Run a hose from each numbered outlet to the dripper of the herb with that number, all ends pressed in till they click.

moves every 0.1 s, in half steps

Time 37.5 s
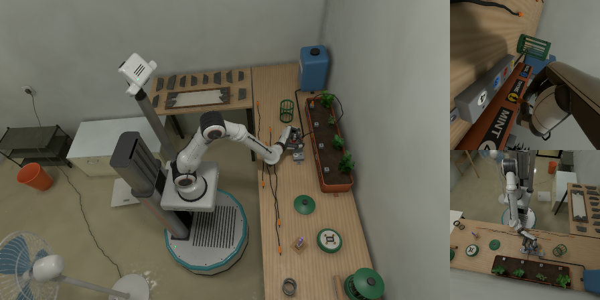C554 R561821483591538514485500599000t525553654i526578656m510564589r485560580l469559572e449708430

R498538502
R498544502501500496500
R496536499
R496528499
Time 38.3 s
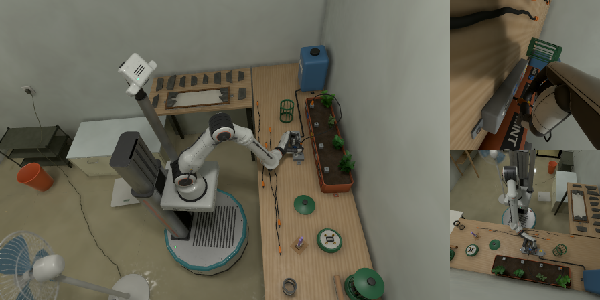C554 R561833484592536514484500599000t524553654i526579656m510564589r485560580l469559572e458715432

R492506497500500500500
R490506496
R489508496
R490504496
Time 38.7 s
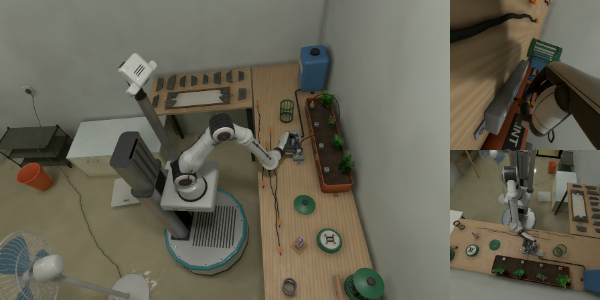C554 R559833484592536514484500599000t524553654i526579657m510564589r485560580l469559572e458715432

R490506496
R490504496
hold
hold
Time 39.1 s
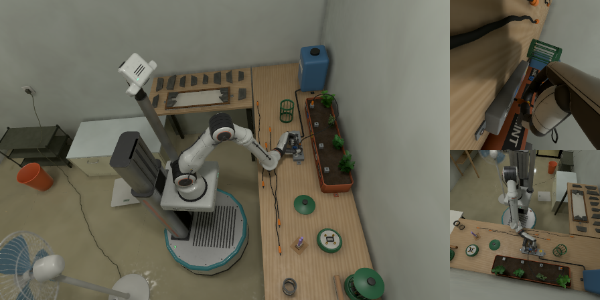C554 R559834484592536514484500599000t523553654i526579657m510564589r485560580l469559572e458715432

hold
hold
R494510497
R495514495
R495518495
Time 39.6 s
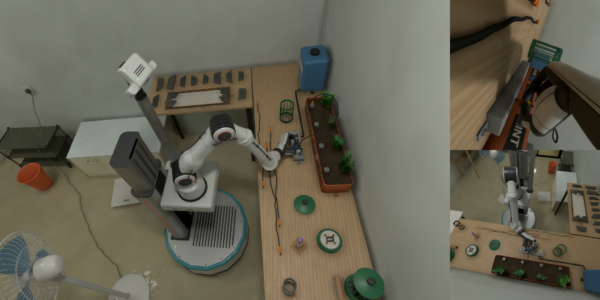C554 R559834484592536515484500599000t523553654i526579657m510564589r485560580l469559572e458716432

R497518493
R495522493
R495526493
R495528493
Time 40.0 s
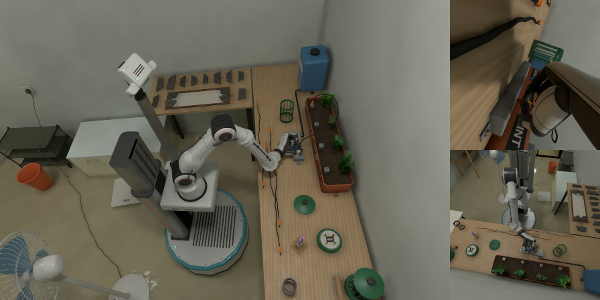C554 R559835483592535515484500599000t522554654i526579657m510564589r485560580l469559572e460717432

R497528491
R497524493
hold
R497522493
hold
R497520493
